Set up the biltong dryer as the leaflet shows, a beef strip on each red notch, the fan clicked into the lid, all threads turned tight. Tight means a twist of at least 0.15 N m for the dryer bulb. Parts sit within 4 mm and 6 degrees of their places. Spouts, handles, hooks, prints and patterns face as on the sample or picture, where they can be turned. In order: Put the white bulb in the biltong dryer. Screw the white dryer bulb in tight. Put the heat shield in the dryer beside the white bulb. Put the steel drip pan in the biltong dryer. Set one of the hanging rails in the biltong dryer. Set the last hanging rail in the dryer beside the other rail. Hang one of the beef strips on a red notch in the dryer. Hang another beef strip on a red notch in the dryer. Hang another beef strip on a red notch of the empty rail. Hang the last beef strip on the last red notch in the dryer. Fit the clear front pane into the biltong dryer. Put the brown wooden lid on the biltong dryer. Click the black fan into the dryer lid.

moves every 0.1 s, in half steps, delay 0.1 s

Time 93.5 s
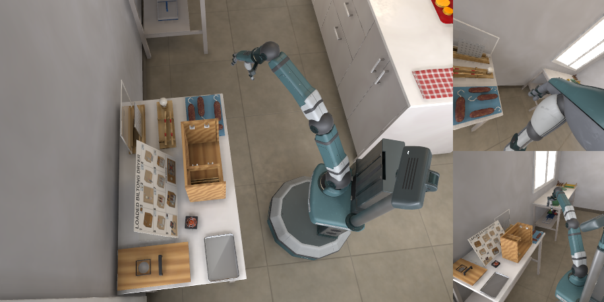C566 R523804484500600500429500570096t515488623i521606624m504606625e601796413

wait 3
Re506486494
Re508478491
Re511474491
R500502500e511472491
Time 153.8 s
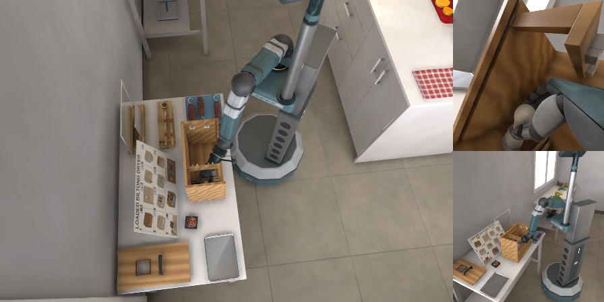C566 R479890374489579439427452452036t513518624i522570625m504570625e521780447

R500514512418514475500t504515497i499491498
R501514510427506483500m500493498
R500512507442502490500t502514498
R501506506464500496500t501513498m501492498
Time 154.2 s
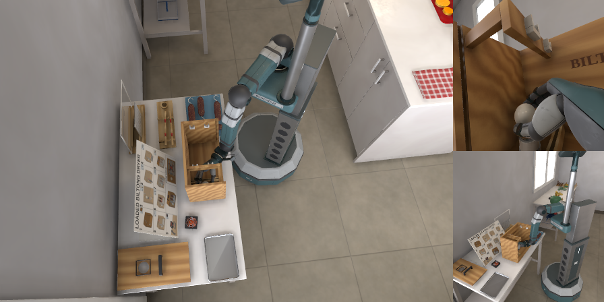C566 R479890374493537407413453487036t516520624i521570625m504571626e518801445

R501502506486500500500
hold
R502500504
Rt500509498i499492498m500494498
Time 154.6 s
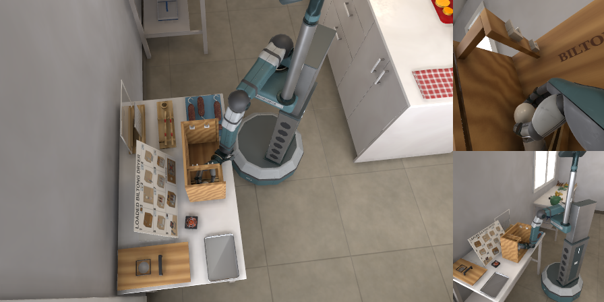C566 R479891375494523403412454494036t516520624i521571626m504571626e518809446

R502500504503500502500t500503500i500497500m500498500
R503498502511500502500t500499500i500501500m500501500
R503494499530500505500t500497500i500503500m500503500
R502490497553498511500t500496500i500504500m500504500
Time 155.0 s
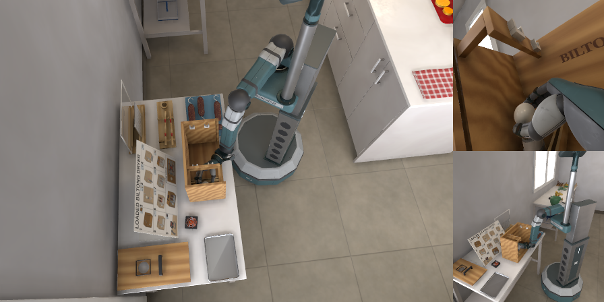C566 R479891375494532406412453490039t516518624i521573626m504573626e518804446

R503488492575494521500
R504486491589484532500i500503500m500503500
R507488490590474545500t500501500
R507492490582464557500t499502500m501501499
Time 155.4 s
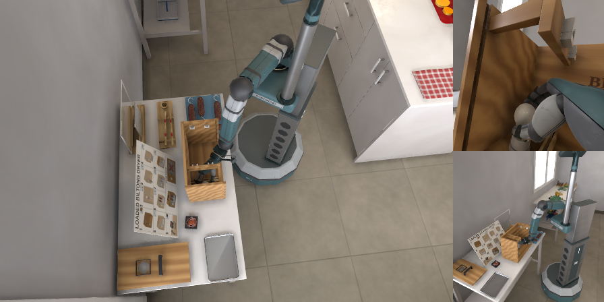C566 R479890374488578439427451452046t516515624i521576626m503576626e521781447

R508496491569458570500
R509498494555454580500
R511504498538456587500
R513508499525462593500
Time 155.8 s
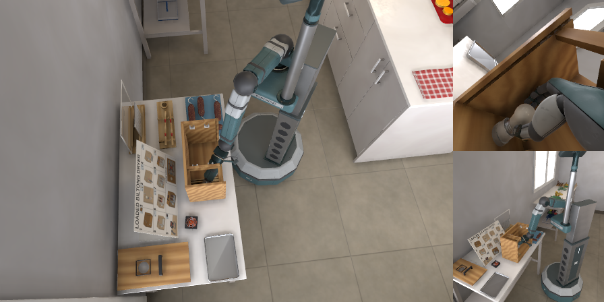C566 R480890374455582465478451416045t515516624i521577626m504576625e524778446

R511510502512472584500
R508508503501482568500
R504504501496492538500
R502502501
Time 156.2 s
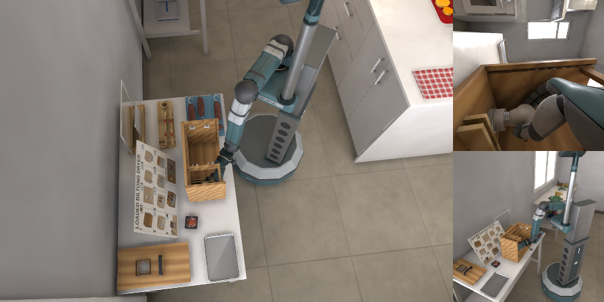C566 R480891374427555460513453413045t515517624i521577626m504576625e525786443

hold
hold
R498500499502500497500t500506500i500494500m500495500
R498498499501502491500
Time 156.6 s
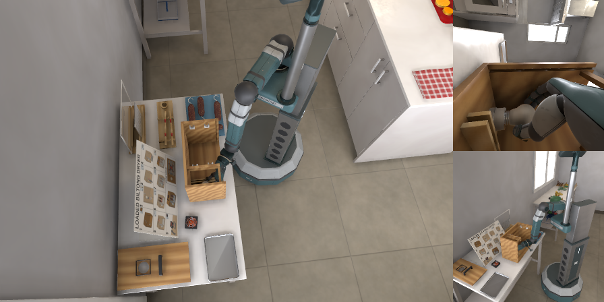C566 R480891374426554459514453413044t515517625i521576626m504576625e525788443

R498496499502506475500t500501500i500493500m500495500
R497494498503510456500t500499500m500495500
R492492497497518436500t501505499i500496499m500499500
R491492499489528423500t502512498i499495498m500499499
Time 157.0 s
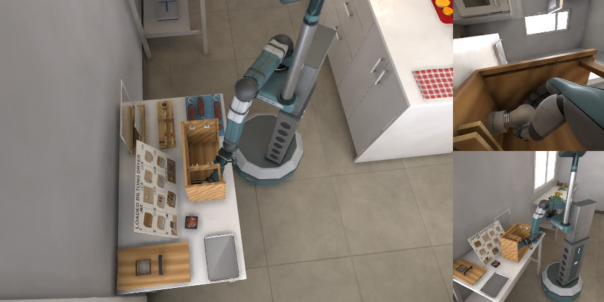C566 R480890374443574464492452413039t514517625i522571626m504571626e524780445

R490494501478534421500t502515498i499493498m500499499
R492494502469538424500t503511498i499494499
R492496504457540431500t503512498m500498499
R493500507447538439500t504513498i500493498m500497499
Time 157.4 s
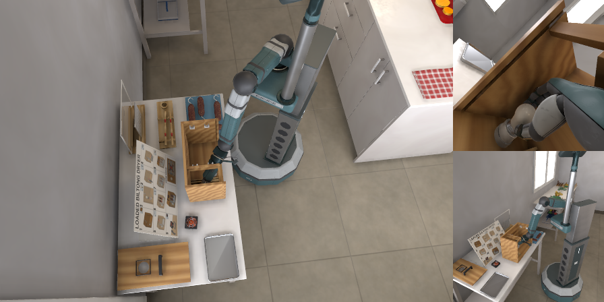C566 R479890374479587456444452433037t513519624i521570626m504571625e522777447

R494504508436534448500t505515498i500492498
R496506509428530457500
R499510509420522464500t504514498
R499512509417514474500
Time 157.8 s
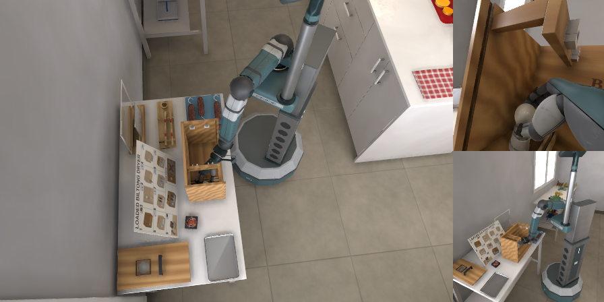C566 R479890374492566425418453467036t515520624i521570625m504572625e520785446

R499512509427506483500
R500510507442502490500
R500506507466500497500
R500502507487500501500
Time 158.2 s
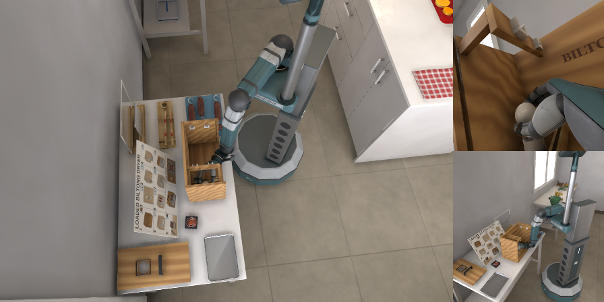C566 R479891374494525403412454493036t516521624i522571626m504573625e518806446

hold
Rt501511498i499490498m500494499
Rt500508498i499492498m500496499
R501498506503500499500t500503500i500497500m500499500
R501496503511500502500t500499500i500501500m500501500
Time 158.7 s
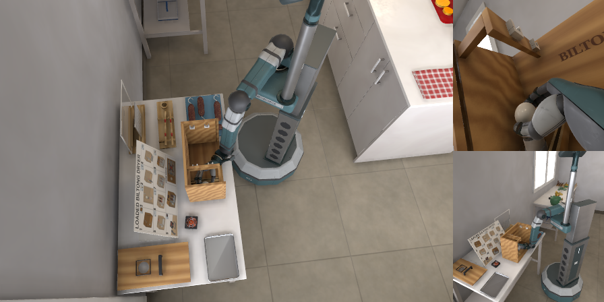C566 R479891374494523403412454494036t516520624i521572626m504572625e519809446

R502494501530500505500t500497500i500504500m500504500
R501490498554500509500t500497500m500504500
R503486492578494520500
R504486491591484533500m501500500
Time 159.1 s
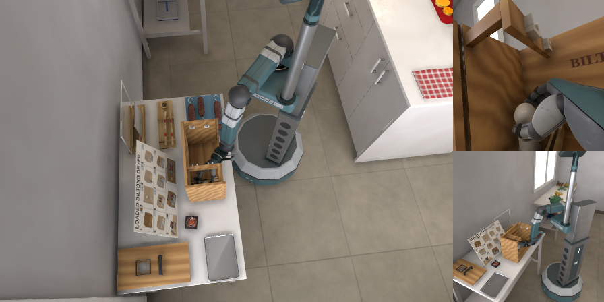C566 R479891374493549413414452481043t516517625i521575626m504576625e518799446

R507488490589474547500m500499500
R507492490581464556500
R508496491570458568500
R511500495556454578500
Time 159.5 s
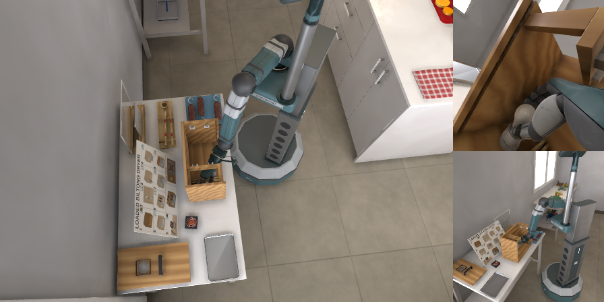C566 R479890374480586454442451435044t516516625i521576626m504576625e522778447

R511504498540456589500
R512508500525462593500
R509510501510472583500
R507508500501482568500
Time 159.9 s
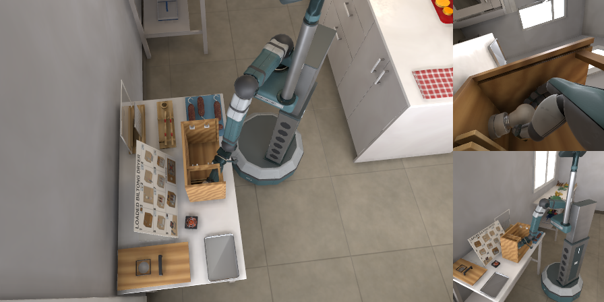C566 R480891374435566462503453412044t516516625i521576626m504575625e525783444

R506504502498492539500i500502500
Rt500501500
hold
hold
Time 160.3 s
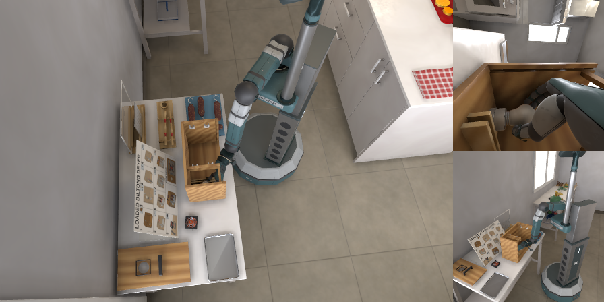C566 R480891374426554459514453413045t516516625i521577626m504575625e525788443

R498500499499500497500t499501500i500494500m500496501
R497500498499502490500
R496496499500506474500i500494500m500495500
R496494499501510455500i500493500m500494500
R494490498497518436500i500496500m500494500
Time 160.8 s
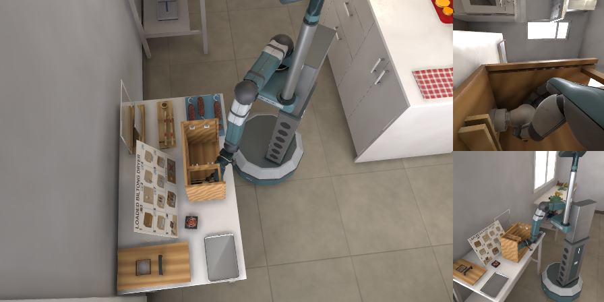C566 R480891374431560461508452413041t515516625i521572626m504571626e524786443

R491492499490526424500i500499500m500497500
R489494502480534422500t501507499i500496499m500499499
R491496503469538424500t502513498i499493498m500498498
R493498507457540431500t502512498
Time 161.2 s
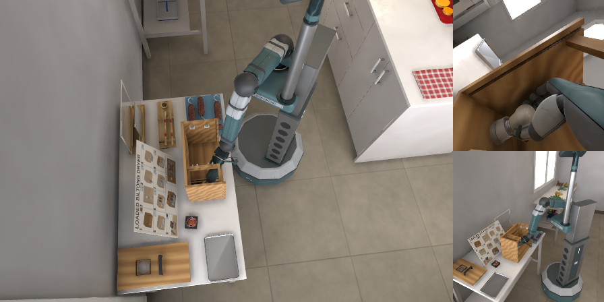C566 R479890374462585464467452419039t514516625i521570626m504569626e524777446

R494502508447538439500t502512498i499492498m500495498
R496504509436534448500t503512498i500491498
R496506509429530455500t503513499i500490498m501494499
R498512511420522464500t504514498m501493499
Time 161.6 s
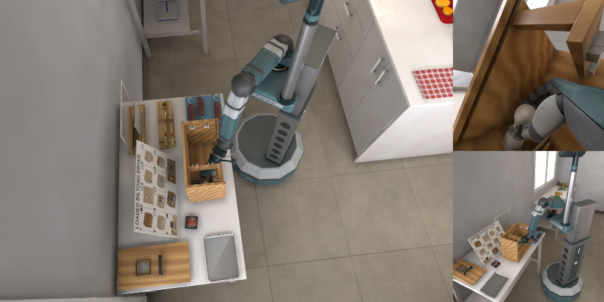C566 R479890374490575434423452457036t513518624i521569626m504570625e520785446

R499514509417514474500i499490497
R500514507427506483500
R500510507442502490500
R500506507466500497500
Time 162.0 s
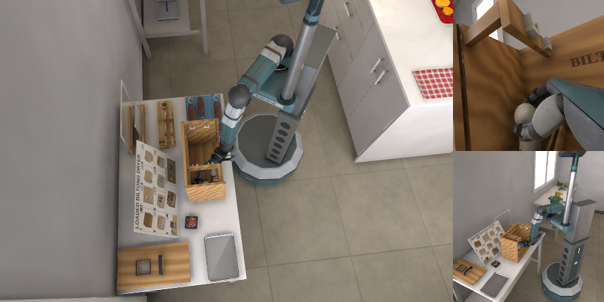C566 R479891374494537407412453488035t515519624i521569626m504570626e518802446

R501502506486500500500
hold
hold
R502498504503500502500t501509498i499491498m500495498
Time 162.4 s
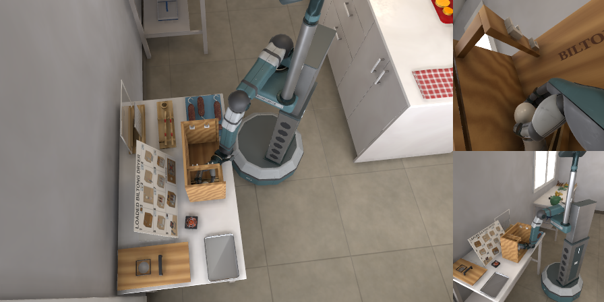C566 R479891374495522403411454495035t516519624i521569626m504569626e518810446

R502496504509500504500t500503500i500497500m500498500
R503494502530500505500t500499500i500501500m500501500
R503490499553500511500t500497500i500503500m500503500
R504486493577494522500t500496500i500505500m500505500
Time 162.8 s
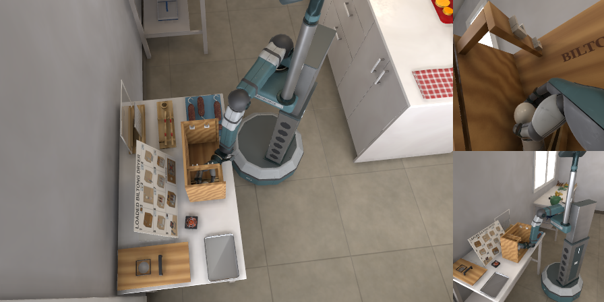C566 R479891374493537407412453488038t516518624i521571626m504570626e518799446

R504486491589484532500
R507488490589474547500
R508492491582464557500t500501500i500503500m500503500
R508496491569458570500t499502500i500502499
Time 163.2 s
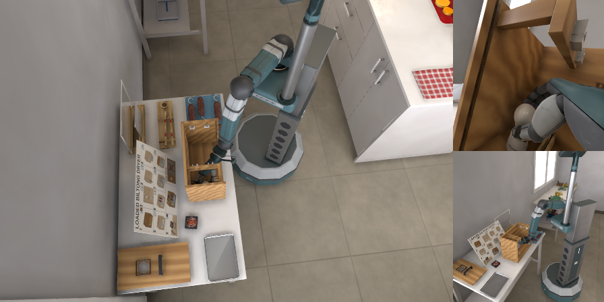C566 R479890374486581444432451446045t516514624i521575626m504575626e522779447

R509498494555454580500m500502499
R511504498538456587500t499502500
R513508499525462593500
R509510501512472584500
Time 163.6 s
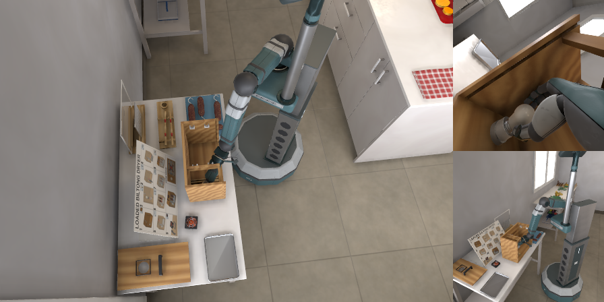C566 R480891374449578465485451414046t515516624i521577625m504577625e524781445

R509508501502484566500
R506504502497492537500
R503502499498498513500
Rt500502500
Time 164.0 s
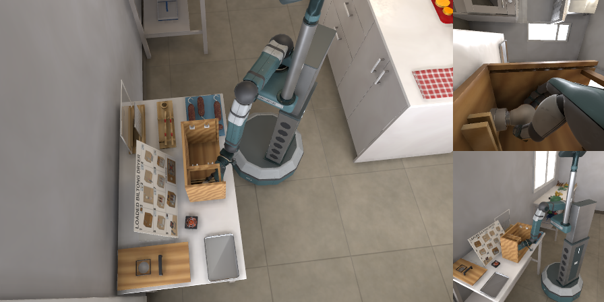C566 R480891374426554459514453413045t515516624i521577625m504577625e525788443

hold
Rt500501500i500496500m501495500
R498498499499500497500
R498498499501502491500i500496500
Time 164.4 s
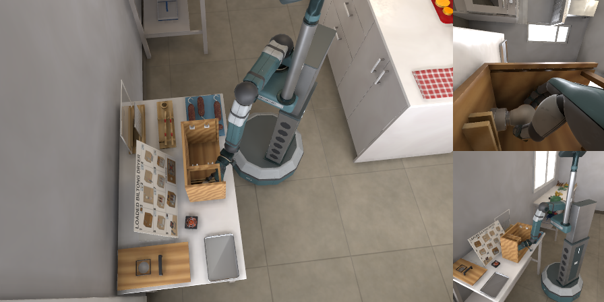C566 R480891374427554459514453413042t515516624i521574625m504573625e525788443

R496496499502504475500t500501500i500496500m500495500
R494494498503510456500t500501500i500496500
R492492497497518436500i500496500m500495500
R493492500489528423500i500501500m500498500
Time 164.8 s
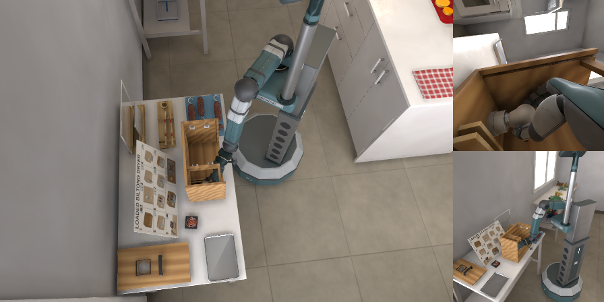C566 R480891374439570463498452412039t514516625i521571625m504570625e524783444

R492494502480534422500t501507500i500499500
R491496503470538425500t502512498i499496499m500498499
R491500506457540431500t502516497i499492498m500496498
R493502507447538439500
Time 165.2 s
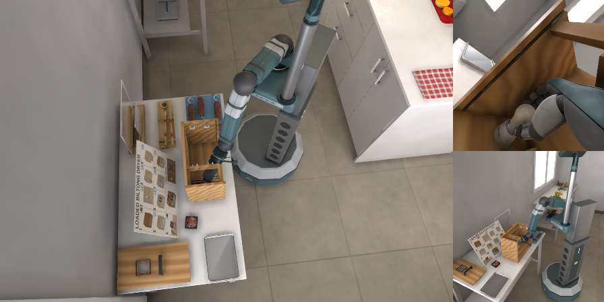C566 R479890374475588459449452428037t514517624i521570625m504570625e523777447

R494504508436534448500i500492499m500494499
R496506509427530454500t504514498i500492498m500493499
R499510509420522464500
R499512509417514474500
